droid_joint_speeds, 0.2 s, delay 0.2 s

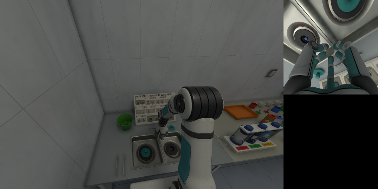R joints 6 21 126 0 33 -4, 476 -40 896, 0 0 -100, 100 -4 0, 29, tips 0 -23 146, 22 -7 147, 13 18 147, -13 19 147, -22 -7 147. Torso joints 684. Base. Camera 29 176 1648, 82 -10 -57, -13 -99 0

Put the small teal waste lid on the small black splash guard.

[0.36, 0.17, -0.48, 0.05, 0.30, 0.04, 0.81, 0.000, 0.000, 0.000, 0.000, 0.000, 0.000, 0.000, 0.000, 0.000, 0.000, 0.000, 0.000, 0.000, 0.000, 0.000, 0.000, 0.000, 0.000, 0.00]
